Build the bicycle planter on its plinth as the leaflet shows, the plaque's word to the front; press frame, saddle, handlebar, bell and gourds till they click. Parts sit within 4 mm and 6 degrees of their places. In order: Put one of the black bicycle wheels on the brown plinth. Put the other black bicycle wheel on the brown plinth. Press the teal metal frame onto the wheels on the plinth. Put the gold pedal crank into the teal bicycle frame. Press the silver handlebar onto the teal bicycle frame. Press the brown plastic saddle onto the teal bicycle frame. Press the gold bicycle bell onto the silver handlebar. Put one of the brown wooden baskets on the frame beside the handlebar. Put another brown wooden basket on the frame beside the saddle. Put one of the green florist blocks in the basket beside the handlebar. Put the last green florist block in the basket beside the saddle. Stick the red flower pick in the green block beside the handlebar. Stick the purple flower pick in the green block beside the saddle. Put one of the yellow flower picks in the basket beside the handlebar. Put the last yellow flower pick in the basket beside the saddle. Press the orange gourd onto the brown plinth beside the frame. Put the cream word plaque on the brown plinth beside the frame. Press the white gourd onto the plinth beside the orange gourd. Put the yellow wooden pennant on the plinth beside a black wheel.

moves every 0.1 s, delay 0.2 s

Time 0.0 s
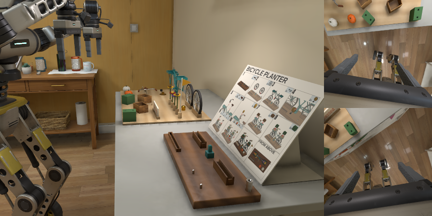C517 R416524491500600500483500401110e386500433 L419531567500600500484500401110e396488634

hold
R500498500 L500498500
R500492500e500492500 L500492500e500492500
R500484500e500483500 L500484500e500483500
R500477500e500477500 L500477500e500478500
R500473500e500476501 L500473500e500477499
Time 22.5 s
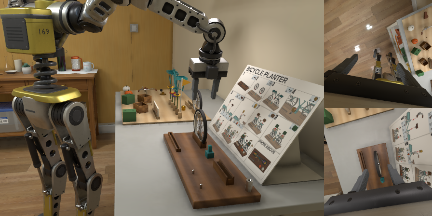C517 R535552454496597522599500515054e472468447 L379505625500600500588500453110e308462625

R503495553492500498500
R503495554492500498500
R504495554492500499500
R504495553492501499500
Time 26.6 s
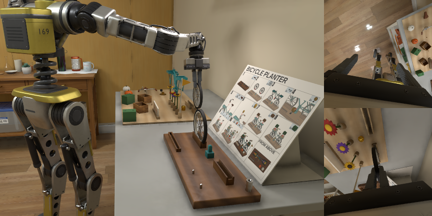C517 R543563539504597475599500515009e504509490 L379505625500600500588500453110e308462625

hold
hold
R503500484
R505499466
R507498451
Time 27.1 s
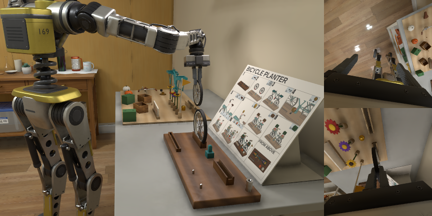C517 R543559539504597475599500515009e504508490 L379505625500600500588500453110e308462625

R507498446
R507497445500500501500e491425482
R506496444e487438489
R506496442e485453490
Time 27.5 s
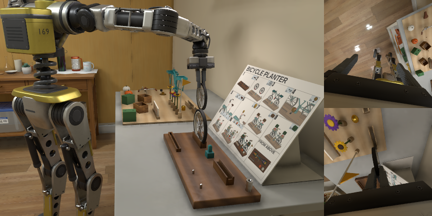C517 R545559523504597475599499515009e503488477 L379505625500600500588500453110e308462625

R506497441
R505497442
R504498442
R502498442
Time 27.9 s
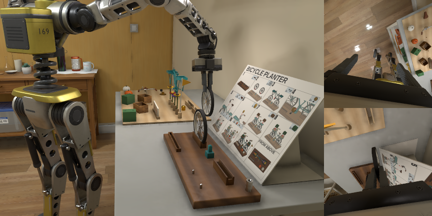C517 R547558499504597475599500515009e497466473 L379505625500600500588500453110e308462625

R501497442
R500497443
R499497442
R498498442
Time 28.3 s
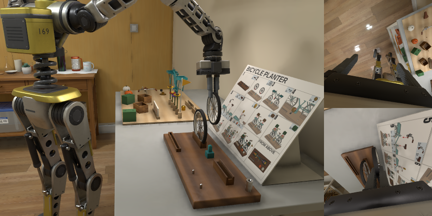C517 R548557471504597476599500515009e491460468 L379505625500600500588500453110e308462625

R497498443
R496498443
R495497443
R494498442
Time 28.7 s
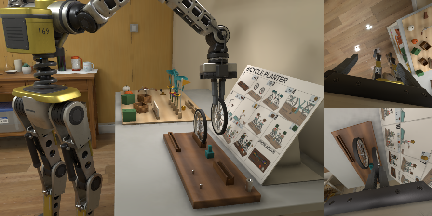C517 R547556446504597476599500515009e487461462 L379505625500600500588500453110e308462625

R493500443
R493503445
R494505450
R495508461
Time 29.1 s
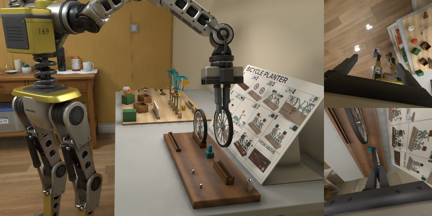C517 R545555425504597476599500515009e483466456 L379505625500600500588500453110e308462625

R497510473499500500500
R499507487
R500502496
hold
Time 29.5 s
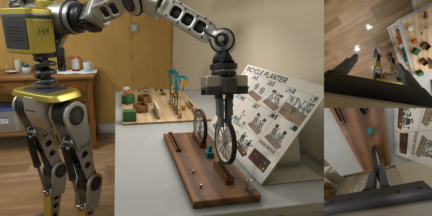C517 R542559405504597476599500515009e483477452 L379505625500600500588500453110e308462625

hold
R500501500
R500503500
R500504500
R500505500
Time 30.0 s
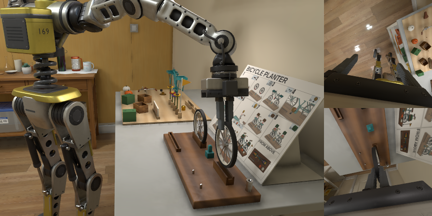C517 R542559403504597475599500515009e483478452 L379505625500600500588500453110e308462625

R501506501
R501506501
R500505500
R500505499
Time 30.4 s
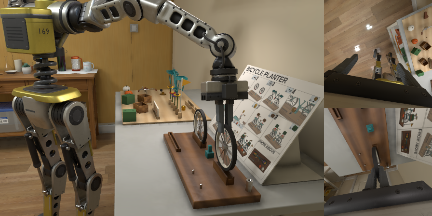C517 R542562404504597475599500515009e483480452 L379505625500600500588500453110e308462625

R500506499
R500506500
R500506500e499507498
R500506500e498507498
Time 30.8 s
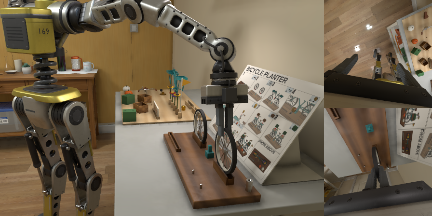C517 R542564403504597475599500515009e484482453 L379505625500600500588500453110e308462625

R500505500e499505499
R500505500e500505499
R500505500
hold
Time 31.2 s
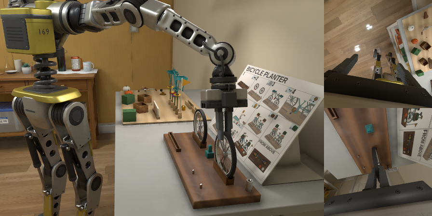C517 R542567403504597475599500515009e484484452 L379505625500600500588500453110e308463625

hold
hold
R500501500
hold
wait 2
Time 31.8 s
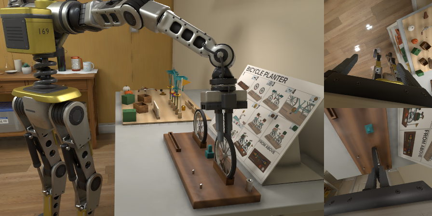C517 R542568404504597475599500515009e483485452 L379505625500600500588500453110e308462625

R500500500
hold
hold
hold
R500500500500500500525
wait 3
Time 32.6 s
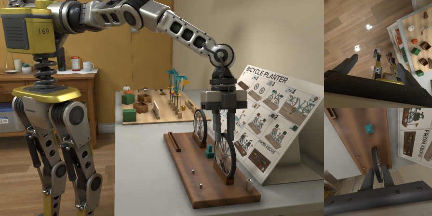C517 R542568404504597475599500515034e483485452 L379505625500600500588500453110e308462625

hold
R499492502
R499483504
R498470505
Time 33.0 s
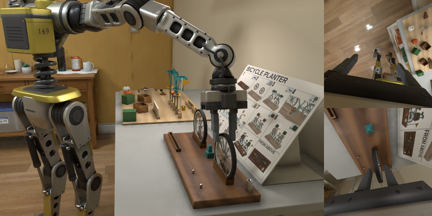C517 R542567404504597475599500515034e483485452 L379505625500600500588500453110e308462625

R499461507
R499454504
R500452502
R500451500e493475503
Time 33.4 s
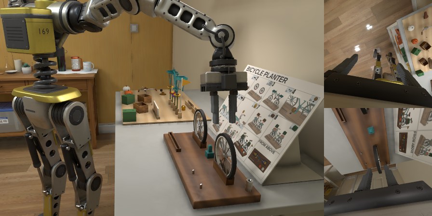C517 R541553406504597475599500515034e480475451 L379505625500600500588500453110e308462625

R500452500e495477505
R500457500
R500465500
R500479500
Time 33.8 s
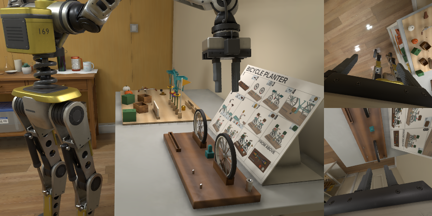C517 R541533406504597475599500515034e477464452 L379505625500600500588500453110e308462625

hold
hold
hold
R500500500
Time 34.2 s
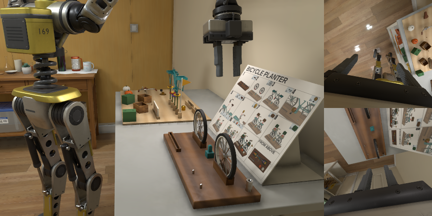C517 R541525406504597475599500515034e476460453 L379505625500600500588500453110e308462625

hold
B500500505
B500500515
B500500527
R501500501 B500500538
L499500500 B500500549
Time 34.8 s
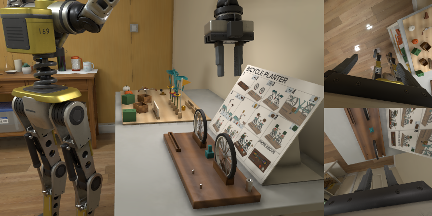C517 R543525409505597475599500517034e477460454 L377505625500600500589500454110e306462623

R501500501500499500500 B500500558
R500500501 L499500500 B500500565
R500500501 B500500571
R500500501 B500500576
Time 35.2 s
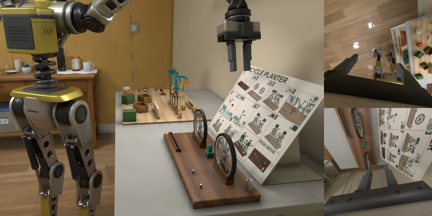C517 R558525433508597476595500531034e486461468 L363505623500600500594500467110e293462612

B500500579
B500500580
B500500579
B500500576
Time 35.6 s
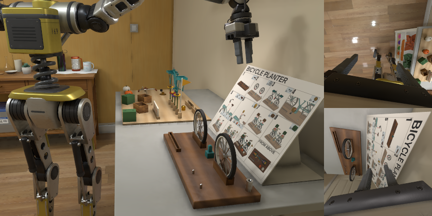C517 R574525475513597478586500551034e495460493 L341505617500600500599500489110e275463591

B500500571
B500500565
B500500557
R500500499 B500500548
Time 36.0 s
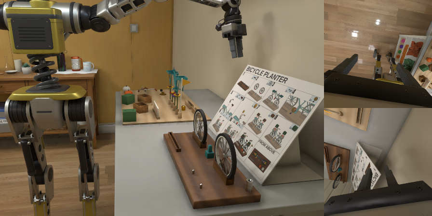C517 R580525520518597482572500569034e499460520 L321505606500600500599500511110e263463565

B500500537
R500500499500500500500 B500500526
R501500499 B500500515
R501500498 L501500501
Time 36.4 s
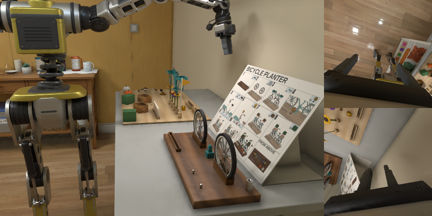C517 R578525549520597485561500579034e499460537 L310505596500600500597500526110e258463548

hold
hold
hold
hold
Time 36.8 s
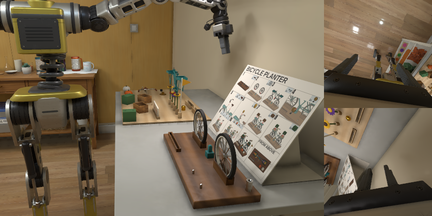C517 R577525554521597485559500581034e498460540 L308505595500600500596500528110e258462545

R489506513501505501517
R478512527502509502500
R470516537502512503500
R467517540503514504500
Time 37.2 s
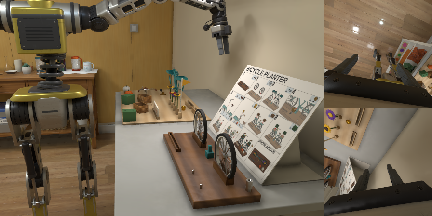C517 R574527557519597485563500578051e498460540 L308505595500600500596500528110e258462545

R465519542504514504500e498492515
R465519542504514503500
R465518542504514503500
R466518543504514503500
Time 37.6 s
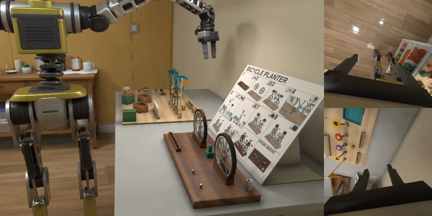C517 R561534575511598487577500564051e497456545 L308505595500600500596500528110e258462545

R466518543504515503500
R466518543504515503500e500503519
R466518543504514502500e500504520
R466519543505514502500e501506519
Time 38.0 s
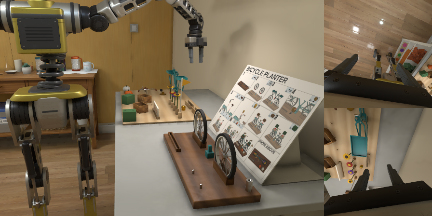C517 R546542593505599490589500546051e497456552 L308505595500600500596500528110e258462545

R467519542505514502500
R468519541505514502500
R472521536504512501500
R478521528503510501500
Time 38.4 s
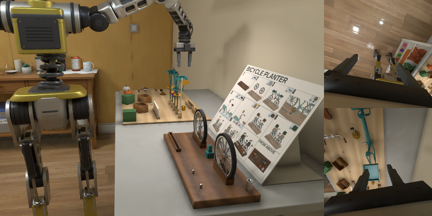C517 R532550612501600496596500527051e498458560 L308505595500600500596500528110e258462545

R487514516
R496504506501502500500
hold
hold
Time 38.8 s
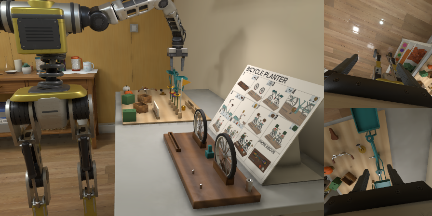C517 R525557622500600499599500516051e499464566 L308505595500600500596500528110e258462545

hold
hold
R500514500501500500480
R501528501
R500535501
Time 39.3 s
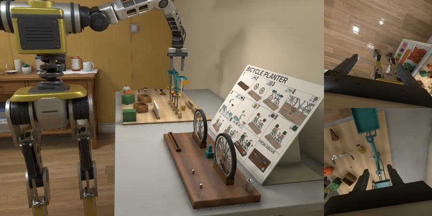C517 R525557622500600500599500515051e499464566 L308505595500600500596500528110e258462545

R501534501500499500500
R500527500
R500518500
R500509500
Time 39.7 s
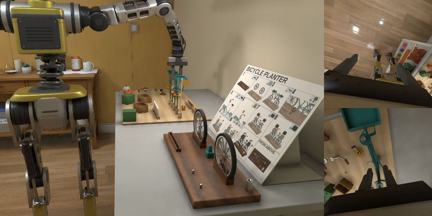C517 R525570622500600500599500516031e500472569 L308505595500600500596500528110e258462545

hold
hold
R500500500500500500469
R500500500
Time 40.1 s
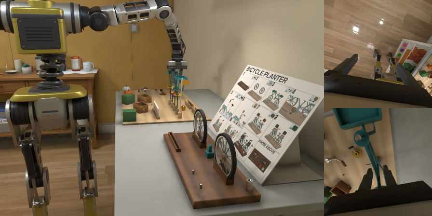C517 R525575622500600500599500516031e501475571 L308505595500600500596500528110e258462545

hold
hold
R500498500
R500491500
R500481500
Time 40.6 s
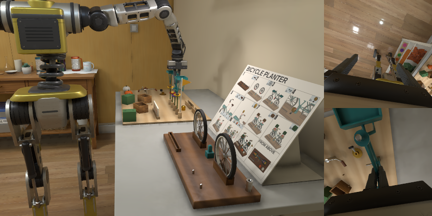C517 R525575622500600500599500516007e501475571 L308505595500600500596500528110e258462545

R500469500
R500462500
R500460500e494474492
R500465500
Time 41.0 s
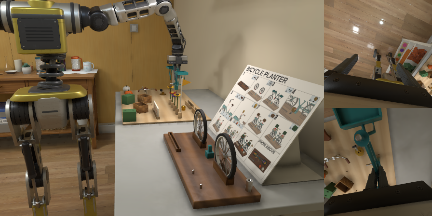C517 R525565622500600500599500516007e500471569 L308505595500600500596500528110e258462545

R500479500
hold
hold
hold
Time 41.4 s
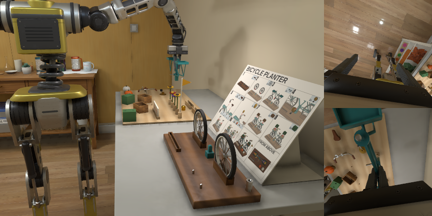C517 R525554622500600500599500516007e498462566 L308505595500600500596500528110e258462545

B500500499
B500500494
B500500484
B500500472
R501500499 L501500500 B500500460
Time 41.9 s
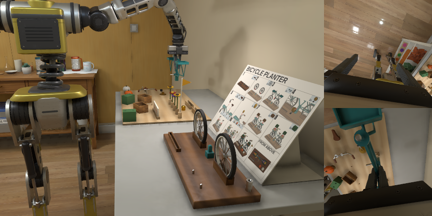C517 R526554621500600500599500516007e499462565 L309505595500600500596500528110e258462545

B500500450
R501499499501501500500 B500500441
B500500434
R500499499 L500500500 B500500428
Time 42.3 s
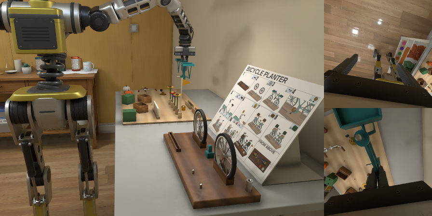C517 R536554604500600500600500505007e502462552 L317505603500600500599500517110e261462559

B500500424
B500500421
L500500500 B500500420
B500500422
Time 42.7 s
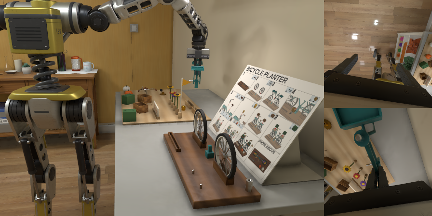C517 R549554570500600501599500483007e505462525 L335505614500600500600500496110e271462583

R500500499499500500500 B500500425
L500500500 B500500430
R500499500 B500500436
R500499501 B500500444
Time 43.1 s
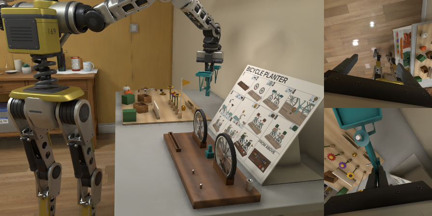C517 R555554529500600501592500461007e502462496 L357505622500600500596500473110e288462607

B500500454
B500500465
R500499501 L499500500 B500500476
B500500487
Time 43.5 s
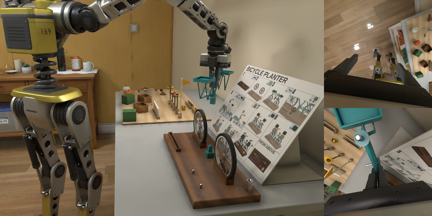C517 R554554502500600500585500447007e496462476 L373505624500600500591500458110e303462621

R500499502 L498500501
hold
hold
hold
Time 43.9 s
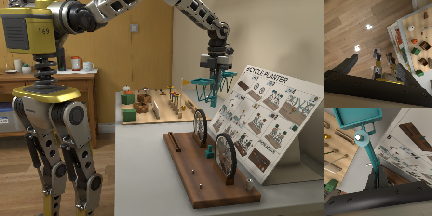C517 R552554492500600500581500442007e494462471 L379505625500600500588500453110e308462625

R500498498500499500500
R498491487500496500500
R495483473500492500500
R492481460501487500500
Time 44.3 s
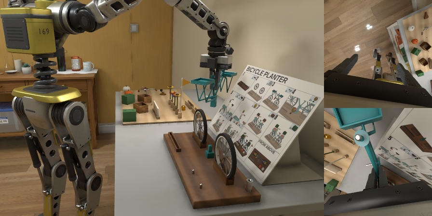C517 R552554492500600500581500442007e494462471 L379505625500600500588500453110e307463624

R491484452501484500500
R490488447500483500500
R490491446500483500500
R490492446500482500500
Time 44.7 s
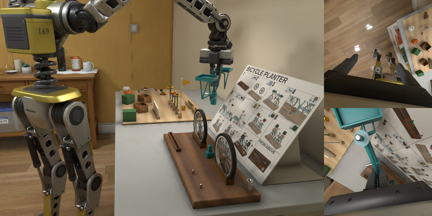C517 R549547477500600501590500457007e487458465 L379505625500600500588500453110e307463624

R490492446500482500500e485503484
R490495445500482500500e487506485
R490499446500482500500e489512485
R490507447500483500500e493518486
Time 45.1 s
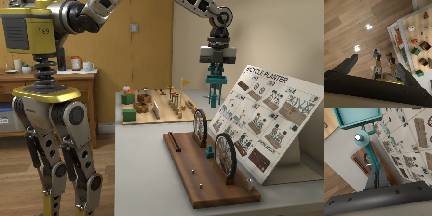C517 R545543454500600502598500482007e479458457 L379505625500600500588500453110e307463624

R491516450500484500500e496523488
R493528462500487500500e503527491
R496537476500491500500e506529495
R499535489e507523499
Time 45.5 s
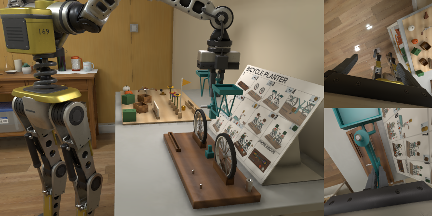C517 R540546431500600503600500507007e476466450 L379505625500600500588500453110e307463624

R500526497
R500514500
hold
hold
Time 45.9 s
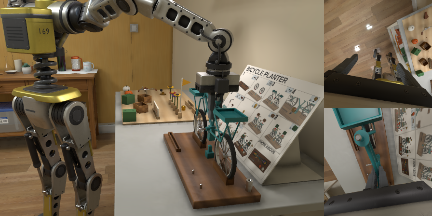C517 R539560425500600503599500515007e478476449 L379505625500600500588500453110e307462624

hold
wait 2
R500502501
R499504501
R499505501501499500500
